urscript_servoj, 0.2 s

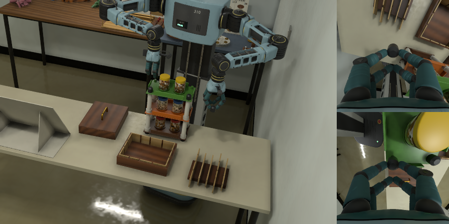R joints 88 37 -96 121 85 -85 70, 368 -81 307, 0 0 -100, 97 24 0, 19, tips 19 -17 130, 19 18 131, -19 7 127, -19 -7 127. L joints 79 65 -89 110 -97 83 -17, 447 279 286, 1 0 -100, 47 -89 0, 19, tips 19 18 130, 19 -18 131, -19 -7 127, -19 7 127. Torso joints 862. Base. Camera 1929 625 1247, -77 -29 -56, -41 91 9
servoj([1.5318, 0.6502, -1.6712, 2.1098, 1.4787, -1.4802, 1.2278]) # right
rq_move(211) # right
set_thumb([0.019, -0.017, 0.130]) # right
set_index([0.019, 0.018, 0.131]) # right
set_middle([-0.019, 0.007, 0.127]) # right
set_ring([-0.019, -0.007, 0.127]) # right
servoj([1.3853, 1.1319, -1.5473, 1.9142, -1.6997, 1.4555, -0.2981]) # left
rq_move(211) # left
set_thumb([0.019, 0.018, 0.130]) # left
set_index([0.019, -0.018, 0.131]) # left
set_middle([-0.019, -0.007, 0.127]) # left
set_ring([-0.019, 0.007, 0.127]) # left
set_torso([0.862])
set_base([0.000, 0.000, 0.0000])

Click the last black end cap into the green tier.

servoj([1.5318, 0.6510, -1.6710, 2.1106, 1.4784, -1.4796, 1.2277]) # right
rq_move(244) # right
set_thumb([0.019, -0.008, 0.127]) # right
set_index([0.017, 0.003, 0.125]) # right
set_middle([-0.019, 0.005, 0.126]) # right
set_ring([-0.019, -0.005, 0.126]) # right
servoj([1.4262, 1.0729, -1.5125, 2.0623, -1.6692, 1.5377, -0.1591]) # left
rq_move(244) # left
set_thumb([0.019, 0.009, 0.128]) # left
set_index([0.019, -0.004, 0.126]) # left
set_middle([-0.019, -0.005, 0.127]) # left
set_ring([-0.019, 0.006, 0.126]) # left
set_base([0.000, 0.000, 0.0001])
